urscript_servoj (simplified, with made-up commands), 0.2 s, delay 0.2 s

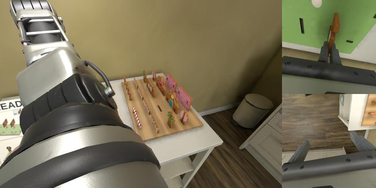R joints 115 5 -89 81 114 -97 77, 401 46 348, 0 0 -100, 0 100 0, 110. L joints 25 111 -119 60 13 35 152, -33 783 85, 4 25 -97, -99 15 0, 7. Torso joints 404. Base. Head 64 39. Camera 77 77 518, 34 70 -63, 90 -44 0
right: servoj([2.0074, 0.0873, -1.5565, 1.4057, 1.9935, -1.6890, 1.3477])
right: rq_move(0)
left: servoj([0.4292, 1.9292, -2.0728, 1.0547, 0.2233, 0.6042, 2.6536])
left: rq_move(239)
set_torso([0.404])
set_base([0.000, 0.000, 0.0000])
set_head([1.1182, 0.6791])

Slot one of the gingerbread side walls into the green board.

right: servoj([2.0073, 0.0866, -1.5566, 1.4048, 1.9934, -1.6891, 1.3476])
left: servoj([0.4564, 1.9083, -2.1034, 1.0359, 0.2437, 0.6073, 2.6403])
left: rq_move(255)
